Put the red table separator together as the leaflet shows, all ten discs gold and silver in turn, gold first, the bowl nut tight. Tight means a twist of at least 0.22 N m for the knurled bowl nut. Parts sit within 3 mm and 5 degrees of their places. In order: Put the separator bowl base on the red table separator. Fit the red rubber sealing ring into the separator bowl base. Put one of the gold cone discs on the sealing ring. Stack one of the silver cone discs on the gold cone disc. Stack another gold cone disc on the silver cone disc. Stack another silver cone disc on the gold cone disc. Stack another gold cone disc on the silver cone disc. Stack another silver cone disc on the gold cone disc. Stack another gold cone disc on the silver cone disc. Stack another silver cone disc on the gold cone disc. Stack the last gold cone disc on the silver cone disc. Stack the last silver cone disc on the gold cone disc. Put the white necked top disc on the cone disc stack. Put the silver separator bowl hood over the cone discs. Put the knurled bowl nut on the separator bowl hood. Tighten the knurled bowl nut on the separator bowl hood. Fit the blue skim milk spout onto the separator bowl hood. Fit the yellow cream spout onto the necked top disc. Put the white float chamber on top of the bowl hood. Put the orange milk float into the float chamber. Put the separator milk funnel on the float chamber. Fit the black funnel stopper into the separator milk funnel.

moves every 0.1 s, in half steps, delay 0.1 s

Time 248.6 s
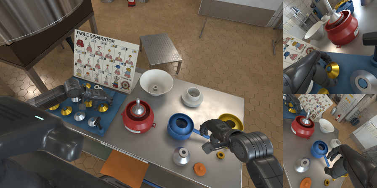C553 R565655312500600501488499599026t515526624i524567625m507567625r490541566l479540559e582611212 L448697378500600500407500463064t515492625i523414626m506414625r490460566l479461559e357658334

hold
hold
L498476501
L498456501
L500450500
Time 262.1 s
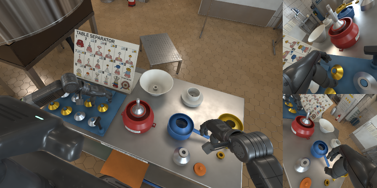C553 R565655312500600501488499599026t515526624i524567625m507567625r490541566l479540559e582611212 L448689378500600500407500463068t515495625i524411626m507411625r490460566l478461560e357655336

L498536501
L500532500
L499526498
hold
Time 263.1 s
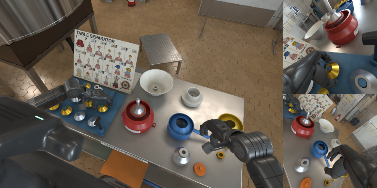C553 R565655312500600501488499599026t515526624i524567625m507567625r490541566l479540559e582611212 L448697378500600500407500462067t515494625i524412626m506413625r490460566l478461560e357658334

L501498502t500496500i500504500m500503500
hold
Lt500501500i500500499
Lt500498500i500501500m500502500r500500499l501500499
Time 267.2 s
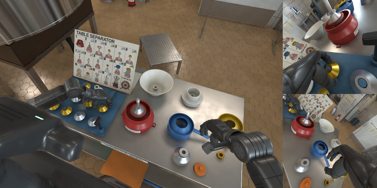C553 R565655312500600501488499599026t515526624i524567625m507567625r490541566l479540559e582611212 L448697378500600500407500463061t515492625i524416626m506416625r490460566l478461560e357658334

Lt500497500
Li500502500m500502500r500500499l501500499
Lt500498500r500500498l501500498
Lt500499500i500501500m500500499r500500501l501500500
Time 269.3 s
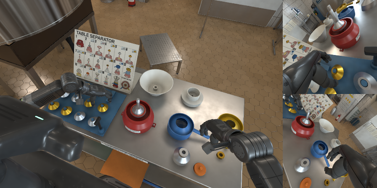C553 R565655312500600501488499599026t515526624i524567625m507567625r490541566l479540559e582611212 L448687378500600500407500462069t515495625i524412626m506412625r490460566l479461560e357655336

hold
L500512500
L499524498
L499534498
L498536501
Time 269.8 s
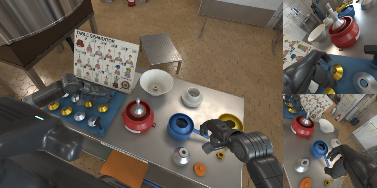C553 R565655312500600501488499599026t515526624i524567625m507567625r490541566l479540559e582611212 L448690378500600500407500463069t515495625i524412626m506412625r490460566l479461560e357656336

L500532500
L499524498
L499514498
hold
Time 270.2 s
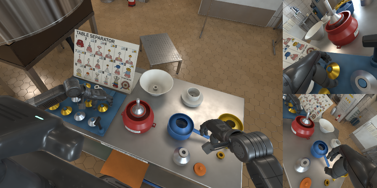C553 R565655312500600501488499599026t515526624i524567625m507567625r490541566l479540559e582611212 L448696377500600500407500463069t515495625i524412626m506412625r490460566l479461560e357658334

hold
hold
L499498503t500496500i500504500m500505500
hold
Li500505500m500505500
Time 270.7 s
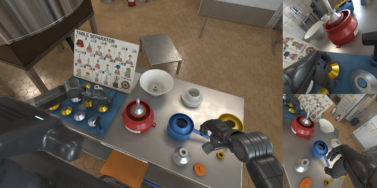C553 R565655312500600501488499599026t515526624i524567625m507567625r490541566l479540559e582611212 L448697378500600500407500463064t515493625i524414626m506414625r490460566l479461560e357658334

Lt500497500i500504500m500503500
Lt500497500
Lt500497500
Li500501500m500502500
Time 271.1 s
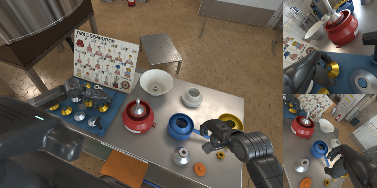C553 R565655312500600501488499599026t515526624i524567625m507567625r490541566l479540559e582611212 L448697378500600500407500462057t515490625i524418626m506418625r490460566l479461560e357658334

Li500502500r500500498l500500498
Li500501500m500501500r500499500l501500500
Lt500502500i500496500m500496500r500500501
Lt500506500i500492500m500492500r500500501l500500501
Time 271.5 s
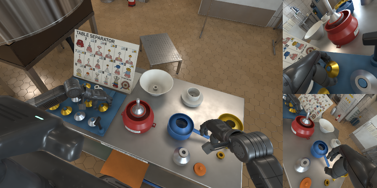C553 R565655312500600501488499599026t515526624i524567625m507567625r490541566l479540559e582611212 L448697378500600500407500462055t515489625i524419626m506419625r490460565l479461559e357658334

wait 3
Lm500499500
hold
hold
Lt500496500i500504500m500505500
L500500500
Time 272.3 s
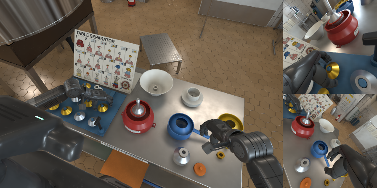C553 R565655312500600501488499599026t515526624i524567625m507567625r490541566l479540559e582611212 L448697378500600500407500462069t515495625i524412626m506411625r490460566l479461560e357658334

Li500504500m500505500
Lt500497500i500504500m500504500
Lt500497500
Lt500497500
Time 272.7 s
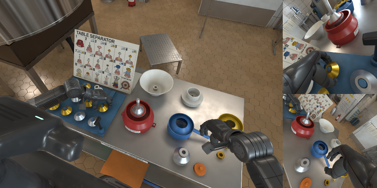C553 R565655312500600501488499599026t515526624i524567625m507567625r490541566l479540559e582611212 L448697378500600500407500462059t515491625i524417626m506417626r490460566l479461560e357658334

Li500501500m500502500r500500499l500500499
Lm500500499r499500500l501500500
Lt500498500i500502500m500501500r500500499
Lt500499500i500500499m500499500r500500501
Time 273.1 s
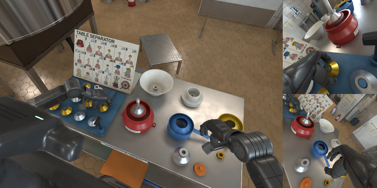C553 R565655312500600501488499599026t515526624i524567625m507567625r490541566l479540559e582611212 L448697378500600500407500462055t515489625i524419626m506420625r490460566l479461559e357658334

Li500499500
Li500499500
hold
hold
Lt500506500i500494500m500494500
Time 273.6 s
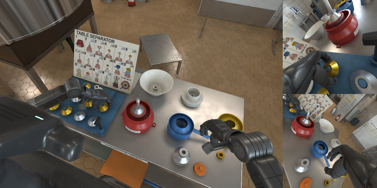C553 R565655312500600501488499599026t515526624i524567625m507567625r490541566l479540559e582611212 L448697378500600500407500462054t515488625i524419625m506419625r490460566l479461560e357658334

Lt500507500i500493500m500492500
Li500494500m500494500
hold
hold
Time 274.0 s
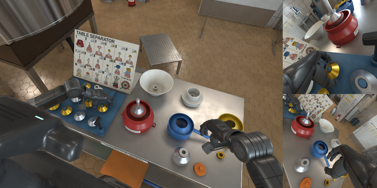C553 R565655312500600501488499599026t515526624i524567625m507567625r490541566l479540559e582611212 L448697378500600500407500463068t515495625i524411625m506411625r490460566l479461560e357658334

hold
L498478501
L497456499
L500448500
L499458498
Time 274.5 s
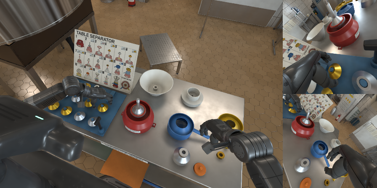C553 R565655312500600501488499599026t515526624i524567625m507567625r490541566l479540559e582611212 L448692378500600500407500462068t515495625i524411625m506411625r490460566l479461560e357657335

L498474501
L498490501
hold
hold
L500512500
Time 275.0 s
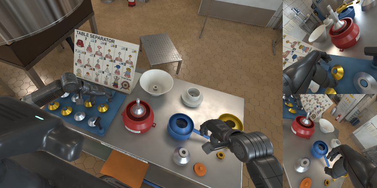C553 R565655312500600501488499599026t515526624i524567625m507567625r490541566l479540559e582611212 L448687378500600500407500462068t515495625i524411625m506411625r490460566l479461560e357655336

L500526500
L500534500
L498536501
L497532499
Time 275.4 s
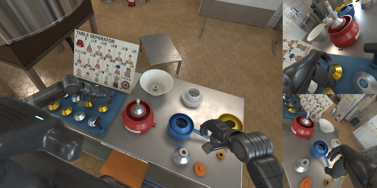C553 R565655312500600501488499599026t515526624i524567625m507567625r490541566l479540559e582611212 L448692378500600500407500463068t515495625i524411625m506411625r490460566l479461560e357656335

L499526498
L500514500
hold
hold
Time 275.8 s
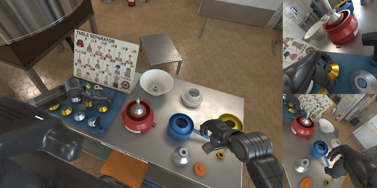C553 R565655312500600501488499599026t515526624i524567625m507567625r490541566l479540559e582611212 L448697377500600500407500463068t515495625i524411625m506411625r490460566l479461560e357658334

Lt500498500i500503500m500503500
Lt500496500i500505500m500505500
Li500505500m500505500
Lt499496500i500505500m500504500
Li500503500m500503500
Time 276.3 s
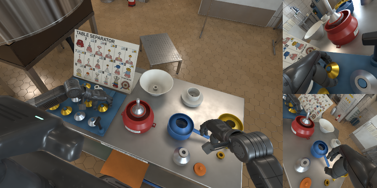C553 R565655312500600501488499599026t515526624i524567625m507567625r490541566l479540559e582611212 L448697378500600500407500463060t515492625i524416625m506416625r490460566l479461560e357658334

Lt500497500
Li500502500m500502500r500500499l500500499
Lr500500498l500499498
Li500501500r500500499l500499500
